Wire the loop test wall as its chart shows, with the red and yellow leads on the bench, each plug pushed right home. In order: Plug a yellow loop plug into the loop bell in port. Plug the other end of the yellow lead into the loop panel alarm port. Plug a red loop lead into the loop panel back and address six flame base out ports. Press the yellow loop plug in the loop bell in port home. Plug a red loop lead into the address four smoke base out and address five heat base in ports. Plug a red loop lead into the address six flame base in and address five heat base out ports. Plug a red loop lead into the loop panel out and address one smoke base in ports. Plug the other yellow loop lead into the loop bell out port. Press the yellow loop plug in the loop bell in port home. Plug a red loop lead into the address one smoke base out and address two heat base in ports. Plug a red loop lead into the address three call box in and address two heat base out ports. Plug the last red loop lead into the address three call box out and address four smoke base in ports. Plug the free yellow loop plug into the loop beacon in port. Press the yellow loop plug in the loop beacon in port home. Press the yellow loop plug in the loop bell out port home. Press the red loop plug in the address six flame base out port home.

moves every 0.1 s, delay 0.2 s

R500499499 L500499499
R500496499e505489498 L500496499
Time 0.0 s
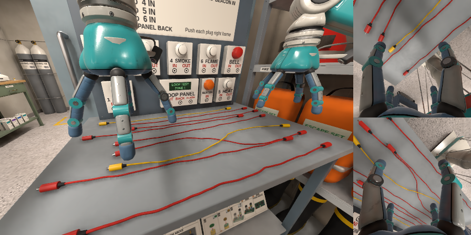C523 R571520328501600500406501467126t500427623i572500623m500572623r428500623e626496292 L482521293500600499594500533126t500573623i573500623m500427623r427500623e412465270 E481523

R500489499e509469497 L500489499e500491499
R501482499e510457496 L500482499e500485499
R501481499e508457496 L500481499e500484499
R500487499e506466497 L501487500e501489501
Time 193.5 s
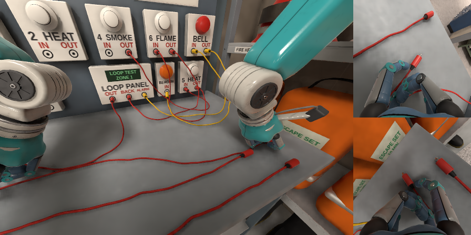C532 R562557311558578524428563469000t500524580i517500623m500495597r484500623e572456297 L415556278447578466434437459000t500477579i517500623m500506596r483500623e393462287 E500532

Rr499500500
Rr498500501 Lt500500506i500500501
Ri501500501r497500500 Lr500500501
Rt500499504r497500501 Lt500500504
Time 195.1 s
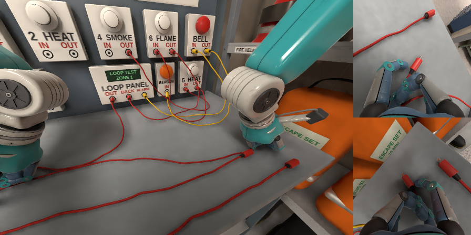C532 R562558311558577525429563468000t500523579i517500623m500495597r482500623e572457297 L414558278447578467434437458000t500476580i520500622m500505596r484500622e393463287 E500532

Ri499500500 Li496500501m500506490r503500501
Rt500500505i497500500 Lt500500505i494500500m500506490r506500500
Rt500500506 Li494500500
Lt500500506i494500500r506500500
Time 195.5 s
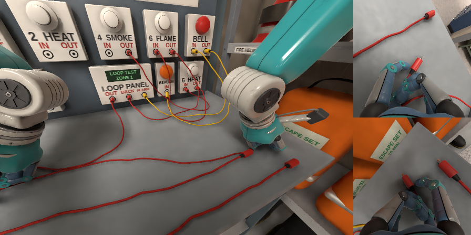C532 R562558311558578525429563468000t500523579i518500623m500494597r483500623e572456297 L414558278447578467434437459000t500477579i515500624m500506596r484500624e393463287 E500532

Li494500500r506500500
Li494500500r506500500
Rt500500504 Li494500499r506500499
Rt500499504 Lt500501504i493500499r506500499
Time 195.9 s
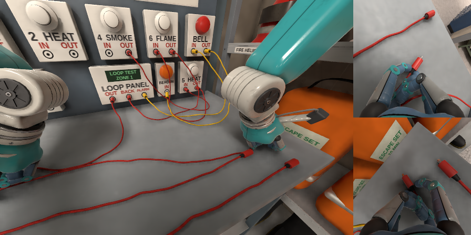C532 R562558311558578525429563469000t500524580i517500623m500495597r484500623e572456297 L414558278447578467434437459000t500476580i509500624m500505596r490500624e393463287 E500532

Li492500498r508500498
Li491500496r509500497
Rt500500505 Li490500494r511500494
Lt500500505i493500496r510500495
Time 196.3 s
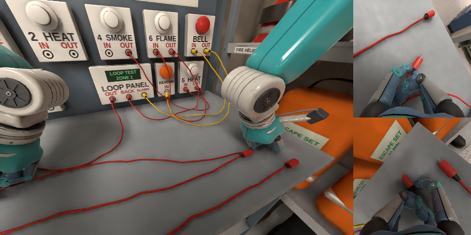C532 R562558311558578525429563469000t500523579i517500623m500495597r484500623e572456297 L414557278447578467434437459000t500477579i508500625m500505596r491500625e393463287 E500532

Li494500496r507500495
Ri497500500r503500500 Lt500500506i494500496r506500496
Ri494500500r506500500 Lr505500496
Ri494500500r506500500 Li494500496r506500496
Ri494500500r506500500 Li492500495r507500495
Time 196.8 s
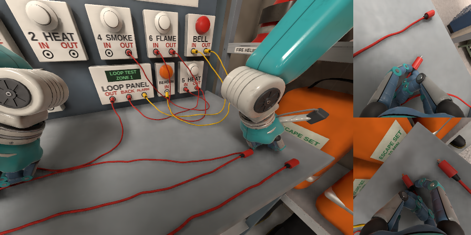C532 R562558311558578525429563468000t500524579i516500623m500495597r485500623e572456297 L414558278447578467434437459000t500476579i508500624m500506595r492500624e393463287 E500532

Rt500499504i494500500r506500500 Lt500501504i491500495r509500495
hold
hold
Rt500500505i495500498r505500498
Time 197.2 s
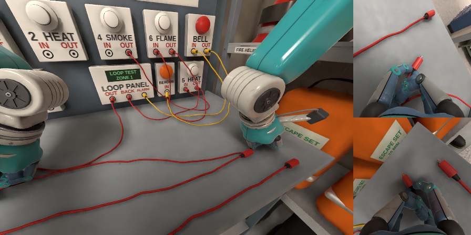C532 R562558311558578525429563468000t500524579i510500624m500495597r491500624e572456297 L414558278447578467434437459000t500476579i508500623m500505596r492500623e393463287 E500532

Ri493500497r507500497
Ri491500495r509500496
R500499499i490500494r510500494
Ri490500494
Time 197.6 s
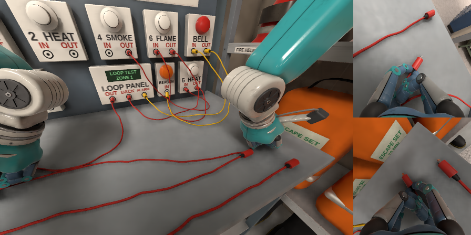C532 R562558311558578525429563469000t500524579i508500624m500495597r492500624e572456297 L414558278447578467434437459000t500477579i508500623m500506596r491500623e393463287 E500532

Ri489500494
hold
R500496499 L501496499
R499491499 L502492497
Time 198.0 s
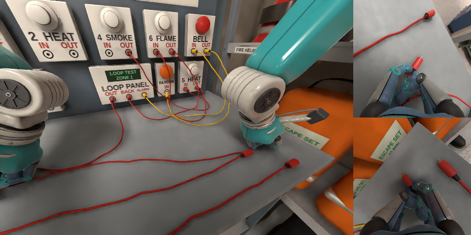C532 R562558311558577525429563469000t500524580i508500624m500495597r492500624e572456297 L414558278447578467434437459000t500477579i508500623m500506596r491500623e393463287 E500532

R498484499500498501500 L504485493501502500500
R498478498501495502500 L507478488501506500500
R499474498502490504500 L510473481501512500500
R499472498502486505500 L512471474502517500500
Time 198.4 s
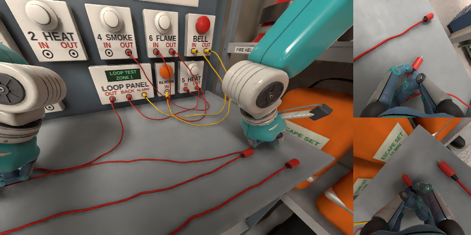C532 R562553311557578526429562467000t500524580i508500624m500495597r492500624e574451296 L415554276446578468433438460000t500477579i508500623m500506596r491500623e393459286 E500532

R495474499503483506500 L512474475502522500500
R489477501503481507500 L510478481502526499500
R488484502503485505500 L510486489501522498500e540472510
R490491502502492503500 L506493496501514499500e568448509
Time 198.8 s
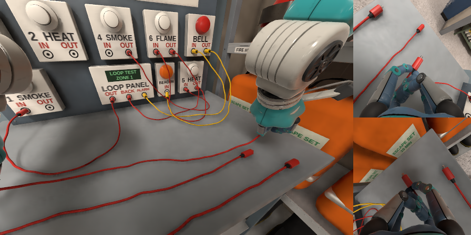C532 R559543311543581540433558454000t500524579i508500624m500495597r492500624e581440292 L419543267440579487424439478000t500477579i508500623m500506595r492500623e398453288 E500532

R492496501501496502500 L504496500500509500500e596438500
R492497501501496502500 L501496503500506500500e609444485
R491496500501496502500 L498495504501503501500e577465483
R491496500501496502500 Le532488490
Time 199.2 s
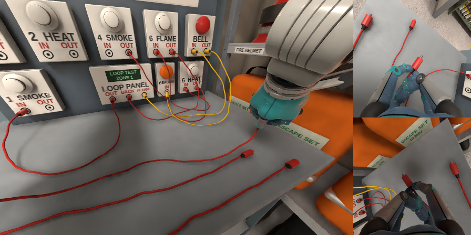C532 R554540312533582548437556447000t500524580i508500624m500495597r492500624e581438291 L421540266440580501420440495000t500477579i508500623m500506596r492500623e435431288 E500532

R490496502501496501500
R492496502501497501500
R496497500501498501500
R499498499
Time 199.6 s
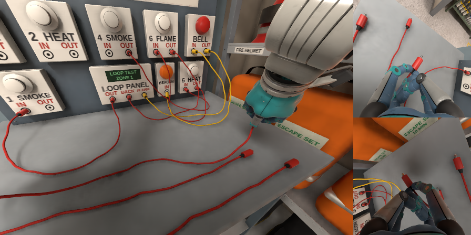C532 R551538313529582550438556444000t500524579i508500624m500495597r492500624e580438291 L421539267439579502421439495000t500477579i508500623m500506596r492500623e443427285 E500532

hold
hold
R492497501501497501500 L500498502
R482495503502494503500 L501496506
